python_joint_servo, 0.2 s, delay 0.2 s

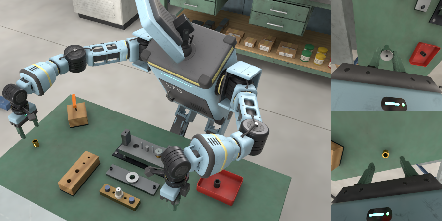R joints 125 36 -105 40 102 -88 -96, 656 -444 118, -1 0 -100, 99 14 -1, 70. L joints 130 38 -90 65 -84 102 -54, 620 316 225, 0 0 -100, -99 -14 0, 31. Torso joints 395. Base. Camera 1128 655 1212, -58 -43 -69, -60 80 0
right.servo_j([2.178, 0.635, -1.832, 0.690, 1.780, -1.537, -1.672])
right.gripper.move(0.070)
left.servo_j([2.277, 0.656, -1.563, 1.134, -1.469, 1.776, -0.946])
left.gripper.move(0.031)
torso.move(0.395)
base.move(0.000, 0.000, 0.000)

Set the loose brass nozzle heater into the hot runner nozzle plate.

right.servo_j([2.111, 0.668, -1.819, 0.734, 1.754, -1.465, -1.658])
right.gripper.move(0.048)
left.servo_j([2.277, 0.655, -1.563, 1.132, -1.469, 1.777, -0.947])
left.gripper.move(0.026)
